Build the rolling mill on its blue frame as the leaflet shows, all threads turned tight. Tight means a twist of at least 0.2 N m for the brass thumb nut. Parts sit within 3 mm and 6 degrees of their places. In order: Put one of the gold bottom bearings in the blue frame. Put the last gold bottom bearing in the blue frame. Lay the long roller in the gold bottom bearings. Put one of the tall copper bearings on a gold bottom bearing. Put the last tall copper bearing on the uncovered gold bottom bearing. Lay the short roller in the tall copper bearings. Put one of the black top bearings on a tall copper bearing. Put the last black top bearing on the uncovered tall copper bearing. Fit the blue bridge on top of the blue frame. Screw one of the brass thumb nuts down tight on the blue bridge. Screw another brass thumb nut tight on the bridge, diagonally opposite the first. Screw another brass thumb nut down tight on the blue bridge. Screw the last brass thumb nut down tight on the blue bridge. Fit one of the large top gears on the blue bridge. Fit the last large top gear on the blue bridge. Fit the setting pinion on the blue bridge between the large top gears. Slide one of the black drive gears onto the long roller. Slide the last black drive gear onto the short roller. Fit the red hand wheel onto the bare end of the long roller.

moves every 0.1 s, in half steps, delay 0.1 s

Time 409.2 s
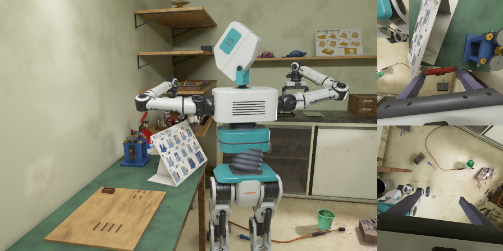C514 R671583678500600500600500505128e710549623 L472603679500600500400500495096e437558617

L442494520500488500500
L458496517500464500500
L480498510501438502500
L491498508499426503500
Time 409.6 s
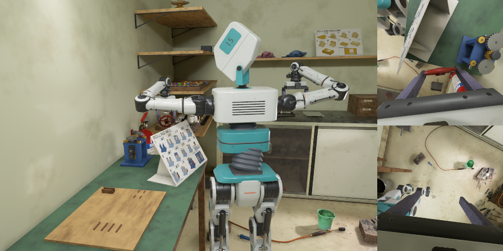C514 R671583678500600500600500505128e710549623 L462602682500600500405500468096e437558616

L491498508500424500500
L492500510499424498500
L492500510499424498500
L494500509500424500500
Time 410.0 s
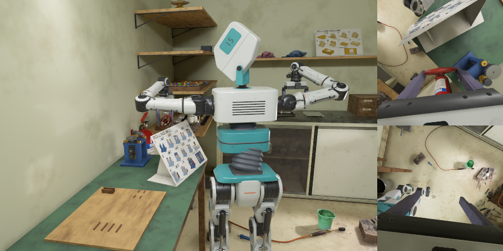C514 R671583678500600500600500505128e710549623 L460602684501600499439500421096e437558617

L494500509500424500500
L493500511500424500500
L493500511502424499500e503494501
L493500511502424499500e502490499
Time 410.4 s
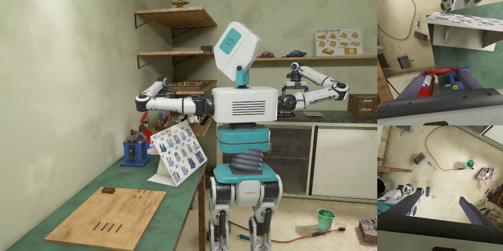C514 R671583678500600500600500505128e710549623 L458603687502600500493500400096e437558618

L493500511501424497500
L493502511499424498500
L493502511500424500500
L493500511503424501500
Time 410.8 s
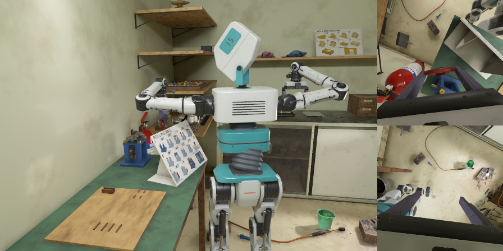C514 R671583678500600500600500505128e710549623 L456603689503600501550500413096e437557619

L492500510502424499500
L492500510502424499500
L493500511500424500500
L493500511500424500500
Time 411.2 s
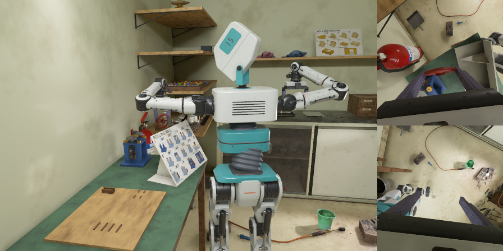C514 R671583678500600500600500505128e710549623 L455604692502600503589500455096e437558619

L493502511502424499500
L490502511503424501500
L490500511501424502500
L492500510501424502500
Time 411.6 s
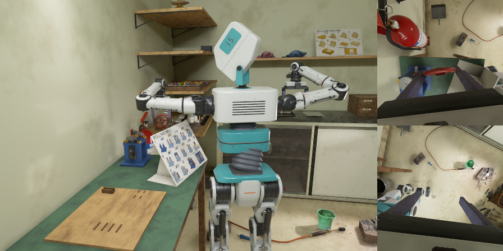C514 R671583678500600500600500505128e710549623 L453605694500600505600500505096e438558620

L492502510503424501500
L491502508502424499500e502494503
L493502507500424500500e501494506
L493502507501424502500e503494512
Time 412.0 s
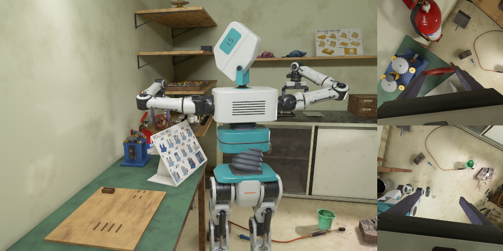C514 R671583678500600500600500505128e710549623 L451606696497600504576499565096e438557622

L493504507501424502500
L490502506501424502500
L490502506500424500500
L493502507500424500500
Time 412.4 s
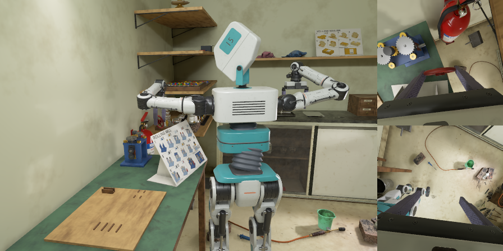C514 R671583678500600500600500505128e710549623 L449607698495600502527500596096e439557625

L493504504501424502500
L493504504499424503500
L490504506499424503500
L482512509500426507500
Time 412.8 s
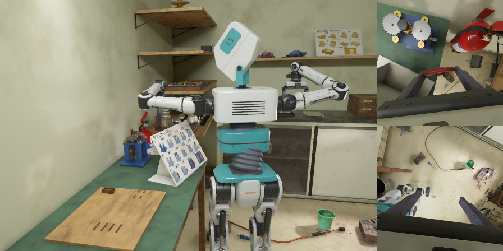C514 R671583678500600500600500505128e710549623 L447608699494600498476500597096e439557627

L473520510500426514500e508492524
L459534509495428522500
L447544505489430528500
L444554497485432528500
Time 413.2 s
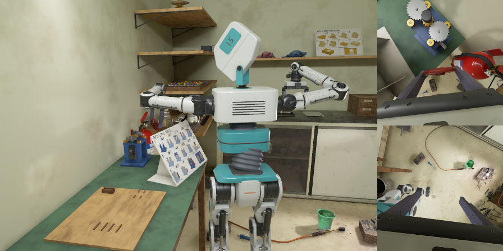C514 R671583678500600500600500505128e710549623 L438616701482597487424495565096e442556636

L446558494482434528500
L452558492480436524500
L460556492481444519500
L463558497489468512500
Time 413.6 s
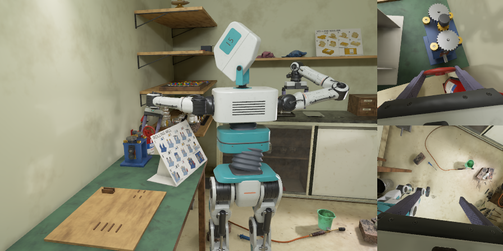C514 R671583678500600500600500505128e710549623 L427629699478590462404486523096e450561651

L465560501
L468560501
L471560502
L476554503
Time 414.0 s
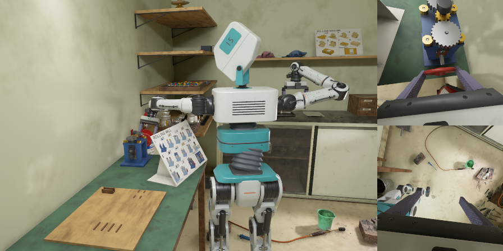C514 R671583678500600500600500505128e710549623 L420643699478589460403485519096e454567656

L483542503
L490526504
L494512501
hold
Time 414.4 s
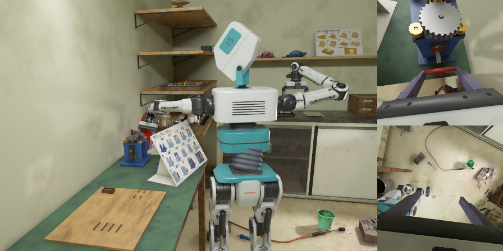C514 R671583678500600500600500505128e710549623 L417649700478589460403484520096e456571658

hold
hold
hold
L501498502500498500500
hold
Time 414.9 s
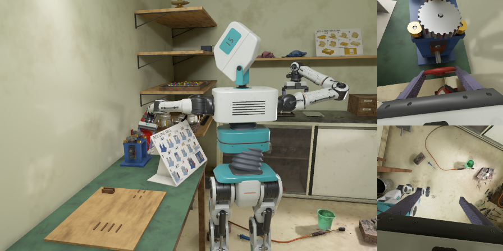C514 R671583678500600500600500505128e710549623 L417650700477589460403484520096e456571658

hold
hold
L501498497
L499498494
L498498489
